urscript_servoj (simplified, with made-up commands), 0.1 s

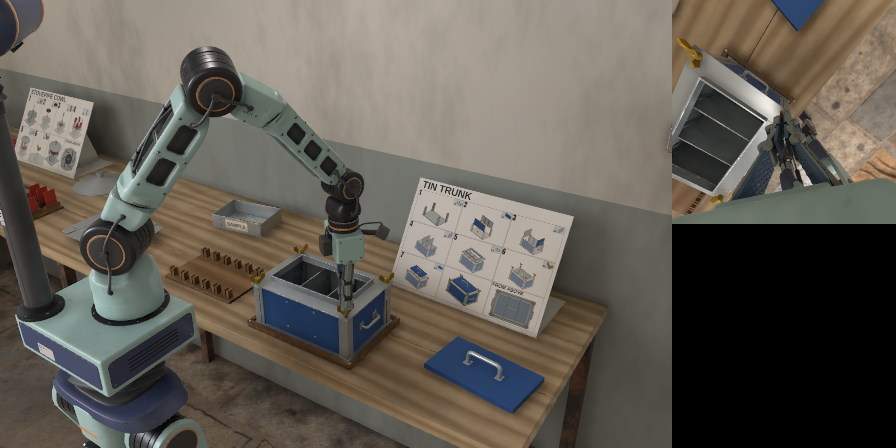R joints 62 30 29 114 -22 40 -161, 377 -272 166, 1 0 -100, -61 -79 0, 3. Torso joints 442. Base. Camera -609 -979 972, 72 53 -45, 58 -81 -3
servoj([1.0821, 0.5319, 0.5066, 1.9977, -0.3905, 0.7009, -2.8128])
rq_move(250)
set_torso([0.442])
set_base([0.000, 0.000, 0.0000])

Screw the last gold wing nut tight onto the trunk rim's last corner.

servoj([1.0791, 0.5379, 0.5030, 1.9988, -0.3950, 0.6942, -2.8091])
rq_move(255)
